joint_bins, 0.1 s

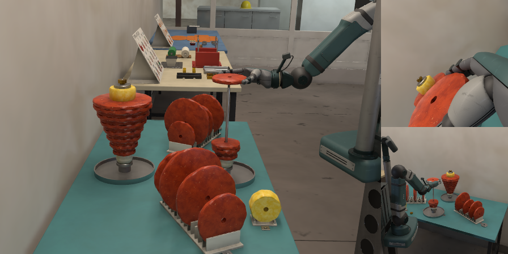R joints -68 0 139 -45 88, 223 505 351, -27 96 -7, 96 27 -1, 96, tips 15 -14 122, 21 109 122, 4 102 125. Torso joints 474. Base. Camera -1107 1141 665, 89 -33 -31, -34 -94 2

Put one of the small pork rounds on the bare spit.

128 129 129 126 128 237 128 128 128 128 128 128 128 128 128 128 128 128 128
